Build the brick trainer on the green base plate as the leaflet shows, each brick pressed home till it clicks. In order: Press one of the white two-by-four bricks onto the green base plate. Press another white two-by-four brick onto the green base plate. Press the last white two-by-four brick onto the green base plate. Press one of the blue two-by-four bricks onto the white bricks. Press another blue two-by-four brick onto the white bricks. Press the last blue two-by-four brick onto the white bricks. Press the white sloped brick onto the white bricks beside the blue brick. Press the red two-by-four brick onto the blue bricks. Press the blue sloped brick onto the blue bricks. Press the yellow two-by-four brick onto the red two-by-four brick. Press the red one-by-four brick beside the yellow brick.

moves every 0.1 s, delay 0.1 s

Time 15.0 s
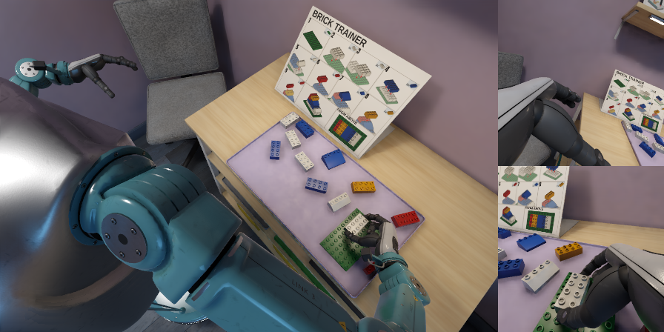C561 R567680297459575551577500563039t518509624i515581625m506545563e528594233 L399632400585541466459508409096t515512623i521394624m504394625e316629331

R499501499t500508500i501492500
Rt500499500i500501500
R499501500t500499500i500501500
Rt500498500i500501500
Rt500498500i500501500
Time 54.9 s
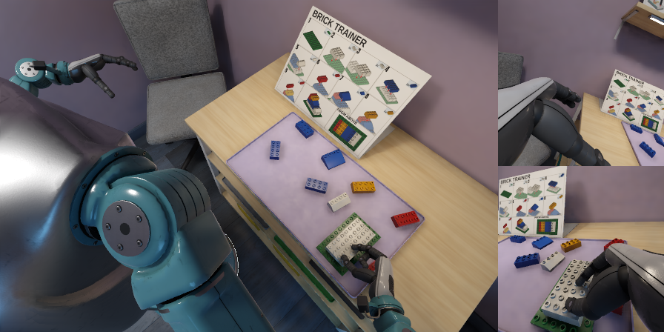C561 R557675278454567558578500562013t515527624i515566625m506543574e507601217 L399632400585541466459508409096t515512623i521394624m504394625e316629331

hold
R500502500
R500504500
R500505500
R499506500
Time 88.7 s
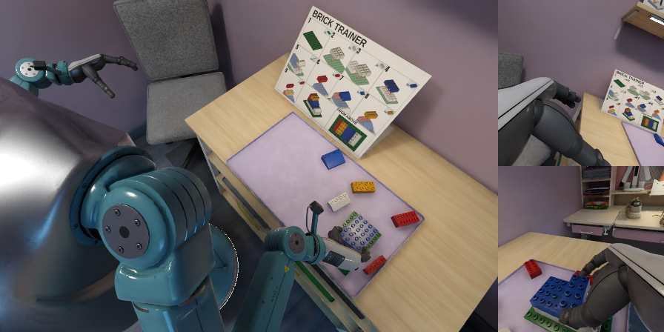C561 R556667283552572547567501426038t514510624i517582625m506545563e479618218 L399632400585541466459507409096t515512623i521394624m504394625e316629331

R501503499t503534493
hold
Rt504533493
hold
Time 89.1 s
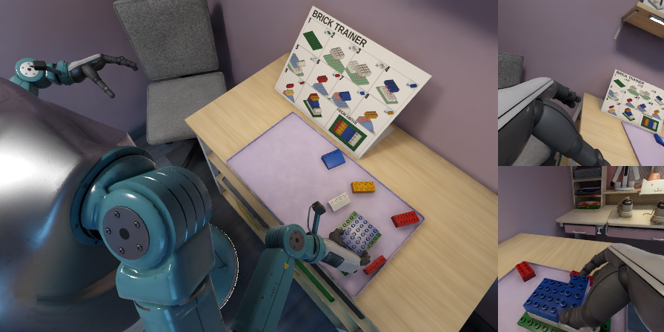C561 R556668283553571546565501424038t514510624i517582625m506545563e479619219 L399632400585541466459508409096t515512623i521394624m504394625e316629331

R500504501499500500500
R501510502i502467492
R501513502499501500500t504532494
R501511502
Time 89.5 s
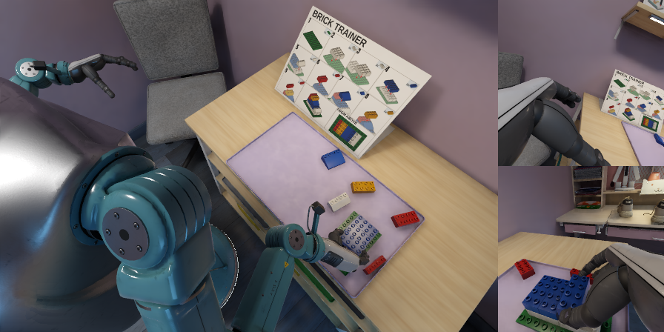C561 R557670284553572545565500424038t514510624i516582625m506545563e479620220 L399632400585541466459508409096t515512623i521394624m504394625e316629331

R501508501t504531494i502468493
R501506501
hold
R501501501t502530494i503469493
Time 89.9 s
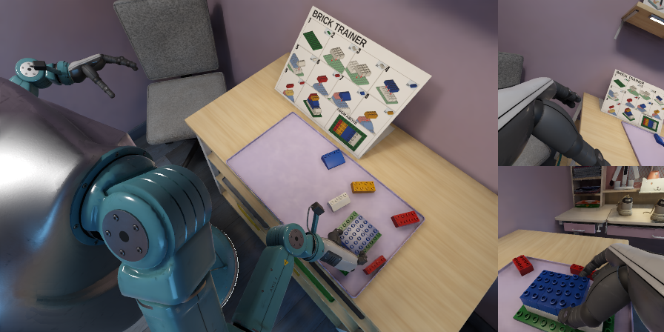C561 R557673284554572544564499423039t516510625i515582625m506545563e479622222 L399632400585541466459508409096t515512623i521394624m504394625e316629331

R500501501i503470494
R499501502
R498501501
R498501499
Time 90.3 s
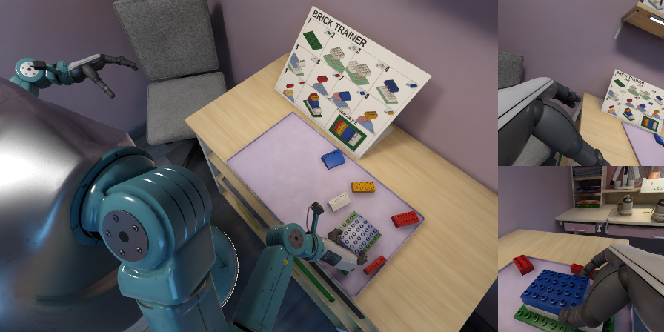C561 R557674284554572544564499423038t516510624i516582625m506545563e479623222 L399632400585541466459508409096t515512623i521394624m504394625e316629331

R499501498
R500501497
R501501498
R502501499
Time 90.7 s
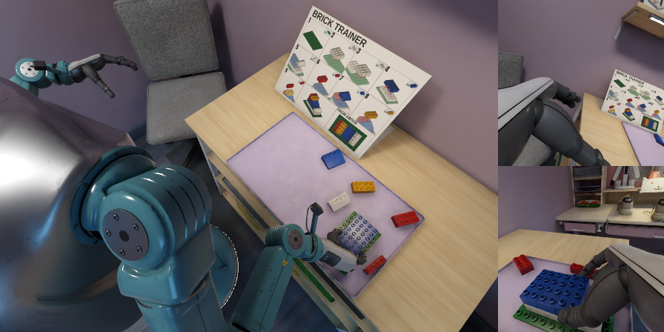C561 R557674284553572544564500423039t517510624i516582625m506545563e478622222 L399632400585541466459508409096t515512623i521394624m504394625e316629331

R502502499
R500503500
R499507500e501500501
R498511499
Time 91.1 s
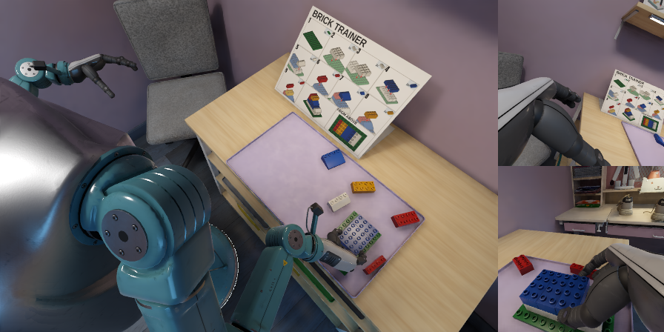C561 R557674284554572544564499423039t517510624i516582625m506545563e478623222 L398632400585541466459508409096t515512623i521394624m504394625e316629331

R498514499
R498515499
R497515499t498532494i501468492
R496514498
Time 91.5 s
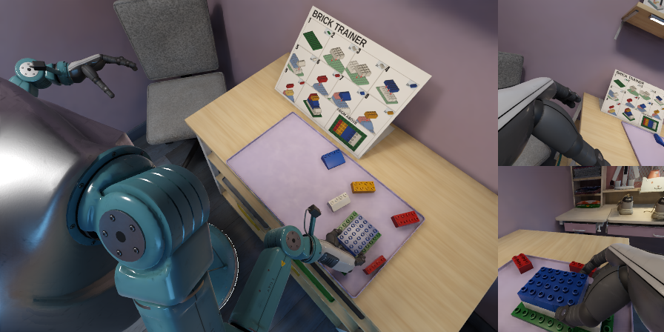C561 R556676284554571545564499424039t521510624i517582626m506545563e478623223 L398632400585541466459508409096t515512623i521394624m504394625e316628331

R498513499
R500513501
R498511500
R496511498
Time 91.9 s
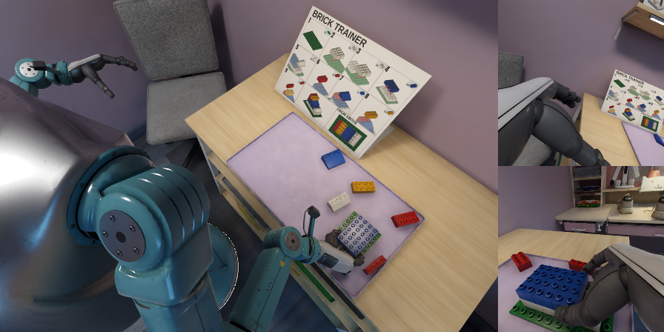C561 R556677284555571545564499423038t522510624i517582625m506545563e478623223 L398632400585540466459508409096t515512623i521394624m504394625e316628331

hold
R498511500
R501505501
R503497502e507499499
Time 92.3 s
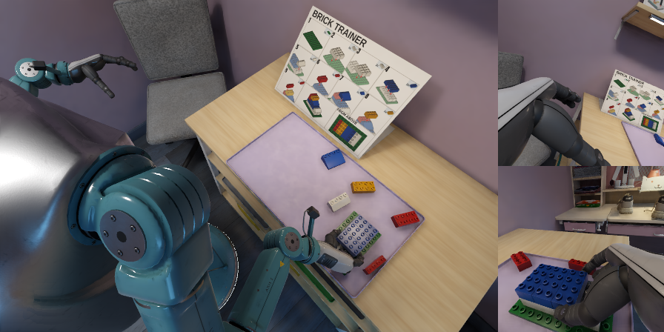C561 R556677284555571545564499424038t523510624i517582625m506545563e477623223 L398632400585541466459508409096t515512623i521394624m504394625e316628331

R504495502
hold
Rt500531495i503469494
hold
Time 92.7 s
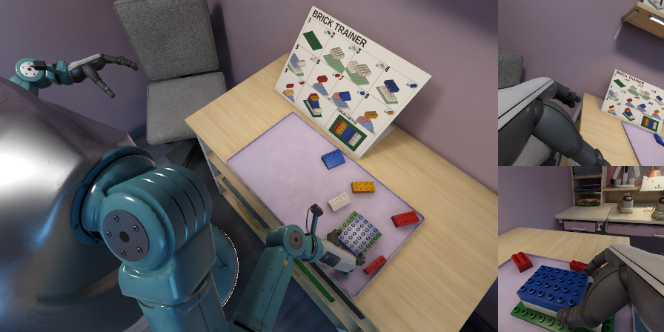C561 R557676284553572544564500423039t518510624i515582625m506545563e479623223 L399632400585541466459508409096t515512623i521394624m504394625e316629331

Rt501530495i503471494
hold
Rt501520498i503481498
R500499500t500505500i501495500
Rt500499500i500501500
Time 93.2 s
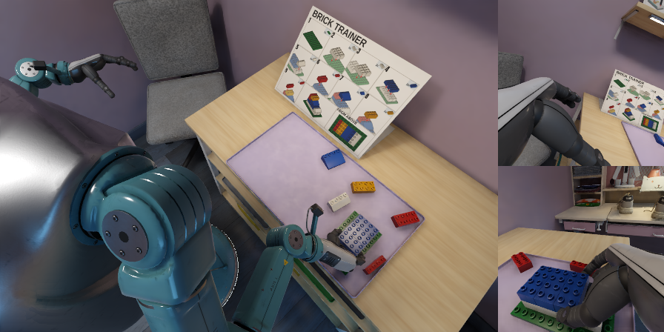C561 R557676284553572544564500423039t518509624i515582625m506545563e479623223 L399632400585541466459508409096t515512623i521394624m504394625e316629331

R500499500t500499500
Rt500499500i500502500
Rt500498500i500502500
R500498501t499494500i500506500m500499503
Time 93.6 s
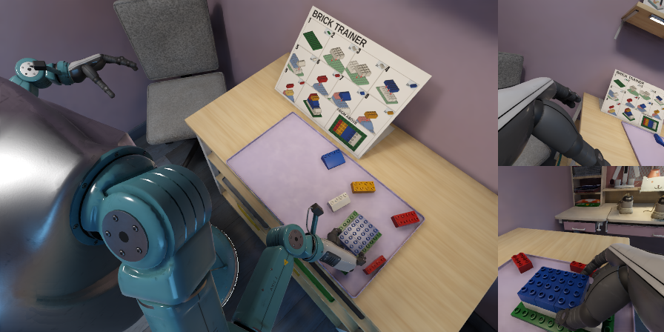C561 R557676284554572544564499423044t518506624i514585625m506545563e479623223 L399632400585541466459508409096t515512623i521394624m504394625e316629331

R501491503t498494500i500506500m500499506
R502486506500498500500t498497500m500500506
R503486509500492500500t498500500i501502500m500500506
R503490510499487501500m500499505e516484488
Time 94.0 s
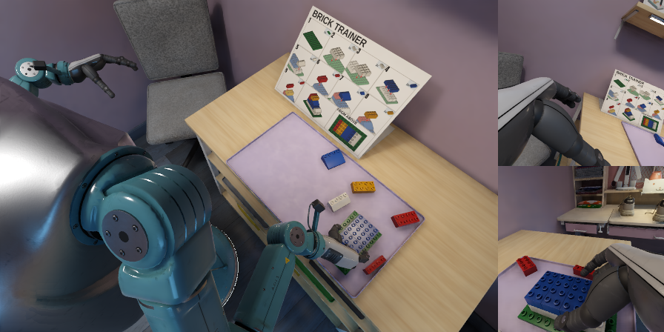C561 R558671286552572545566499425051t516502625i514590625m506545569e480622222 L399632400585541466459508409096t515512623i521394624m504394625e316629331

R504493510499483501500m500499504e519479485
R504494510499481501500e520476485
R504495510499480501500e521475486
R504496511499480501500m500500501e522475489
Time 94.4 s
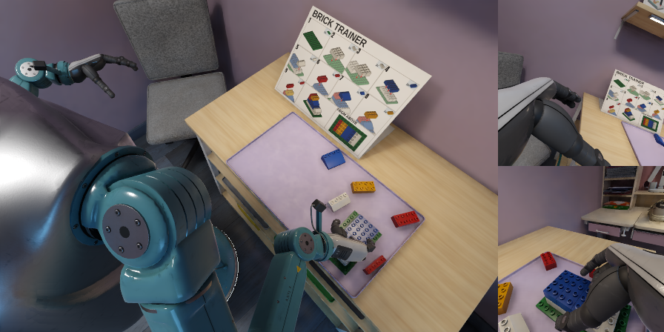C561 R559668291539574556583499444050t515502625i515591625m506543574e487614217 L399632400585541466459508409096t515512623i521394624m504394625e316629331

R505497511498480501500e523476492
R505498511498480501500e524476495
R505499510499481501500e524476497
R504499511499481500500
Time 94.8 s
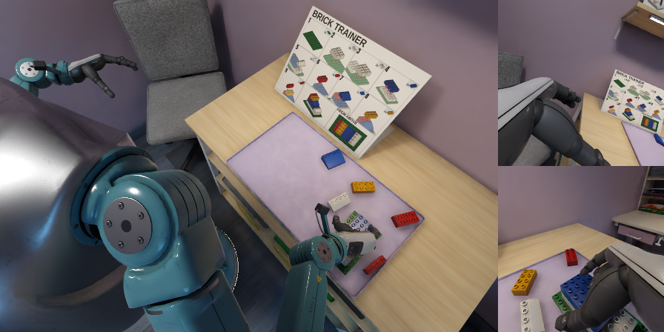C561 R560667296520575563596500470050t515502625i515591625m506543574e497604213 L399632400585541466459508409096t515512623i521394624m504394625e316629331

R505499511498480500500
R505499512498480500500
R505500512498481500500
R504501512498481500500
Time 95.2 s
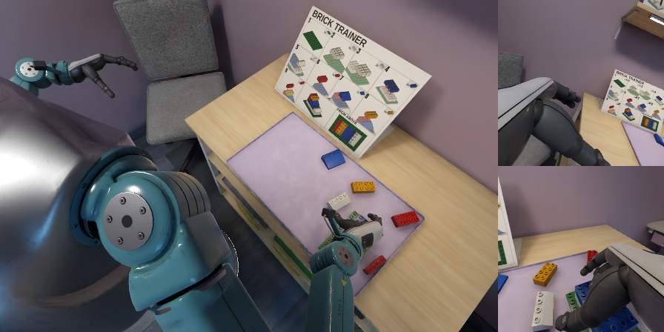C561 R561667302499577563600499503050t515502625i515591625m506543574e510593215 L399632400585541466459508409096t515512623i521394624m504394625e316629331

R504502512498480500500
R504503512498481500500
R504504511499481500500
R503504510499482500500
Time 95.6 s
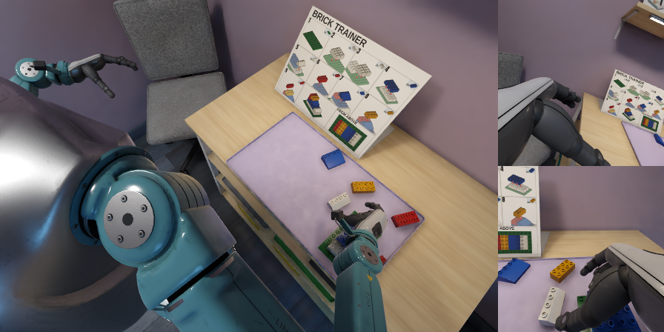C561 R562669307481579559595499531050t515502625i515591625m506543574e520588221 L399632400585541466459508409096t515512623i521394624m504394625e316629331

R502504507499486500500
R501504505499491499500
R500502502499495499500
R500501500
